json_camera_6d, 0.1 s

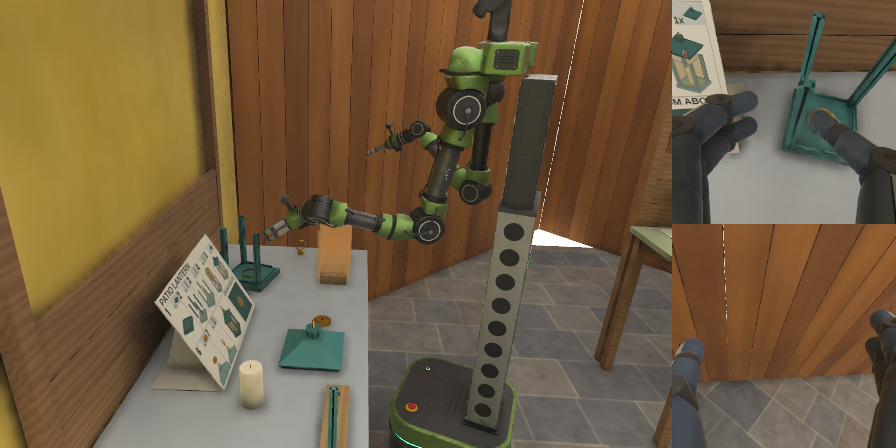R 211 -356 2170, -38 2 92, 81 -48 34, 126, tips 0 -75 146, 12 74 147, -12 74 147. L -225 27 1607, -84 44 32, 18 -34 92, 41, tips 0 29 145, 12 -29 147, -12 -29 147. Base. Camera 875, 2 -93 -37
{"right": {"position": [0.211, -0.356, 2.170], "rotation": [-0.449, -0.878, -0.164, 0.809, -0.478, 0.344], "gripper": 0.126, "thumb": [0.000, -0.075, 0.146], "index": [0.012, 0.074, 0.147], "middle": [-0.012, 0.074, 0.147]}, "left": {"position": [-0.225, 0.027, 1.607], "rotation": [-0.513, -0.832, -0.213, 0.176, -0.345, 0.922], "gripper": 0.041, "thumb": [0.000, 0.029, 0.145], "index": [0.012, -0.029, 0.147], "middle": [-0.012, -0.029, 0.147]}, "base": [0.000, 0.000, 0.000]}

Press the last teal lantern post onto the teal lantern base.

{"right": {"position": [0.211, -0.356, 2.170], "rotation": [-0.449, -0.878, -0.164, 0.808, -0.478, 0.344], "gripper": 0.126, "thumb": [0.000, -0.075, 0.146], "index": [0.012, 0.074, 0.147], "middle": [-0.012, 0.074, 0.147]}, "left": {"position": [-0.193, 0.034, 1.543], "rotation": [-0.521, -0.793, -0.315, -0.015, -0.361, 0.932], "gripper": 0.041, "thumb": [0.000, 0.030, 0.145], "index": [0.012, -0.029, 0.147], "middle": [-0.012, -0.029, 0.147]}, "base": [0.000, 0.000, 0.000]}
